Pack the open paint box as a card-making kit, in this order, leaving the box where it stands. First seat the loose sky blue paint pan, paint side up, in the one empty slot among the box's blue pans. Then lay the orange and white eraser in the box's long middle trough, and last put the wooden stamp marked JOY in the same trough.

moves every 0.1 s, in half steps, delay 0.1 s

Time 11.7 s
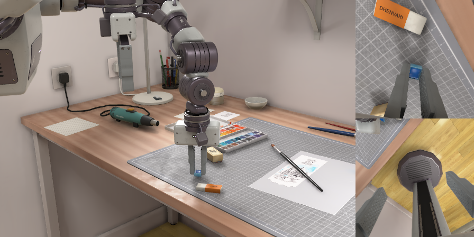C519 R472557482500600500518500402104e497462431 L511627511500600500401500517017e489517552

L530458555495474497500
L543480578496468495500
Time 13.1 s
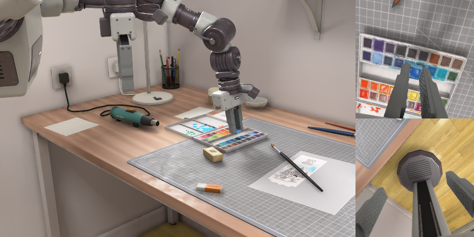C519 R472557482500600500518500402104e496463431 L544622568515599498422511439017e479519573

L497512498
hold
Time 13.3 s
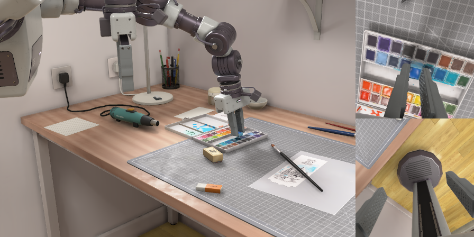C519 R472557482500600500518500402104e496463431 L545625569516599498423511437017e480522572

L497498498
hold
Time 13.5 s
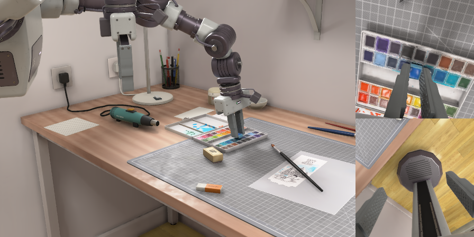C519 R472557482500600500518500402104e496463431 L545626569516599498423512437017e480522573

hold
hold
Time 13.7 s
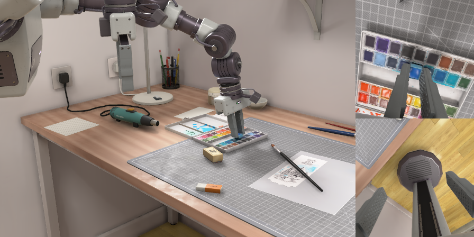C519 R472557482500600500518500402104e496463431 L545626569516599498423512437017e480522572

L497502498
L497504498500498500500
L497504498
